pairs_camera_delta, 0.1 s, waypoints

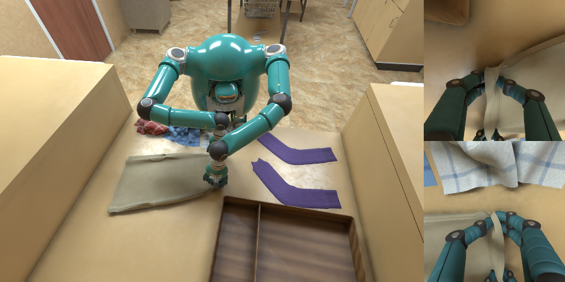R 28 70 1061, -4 63 78, 100 9 -3, 0, tips 0 -9 143, 12 8 145, -12 9 145. L 15 186 967, -4 64 77, -100 -9 2, 4, tips 0 11 143, 12 -10 145, -12 -10 145. Base. Camera 878, -5 -64 -77

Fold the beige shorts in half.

R: position x=-7 y=-16 z=-18 rotation rx=+0.0 ry=-0.4 rz=-0.6 grip=+1 thumb thumb_x=+0 thumb_y=+16 thumb_z=-8 index index_x=+0 index_y=-13 index_z=-6 middle middle_x=+0 middle_y=-14 middle_z=-6 | L: position x=-6 y=-15 z=-18 rotation rx=-0.1 ry=-0.1 rz=-0.6 grip=-4 thumb thumb_x=+0 thumb_y=-17 thumb_z=-8 index index_x=+0 index_y=+14 index_z=-6 middle middle_x=+0 middle_y=+13 middle_z=-6 | base forward=+0 left=+0 turn_left=+0.0
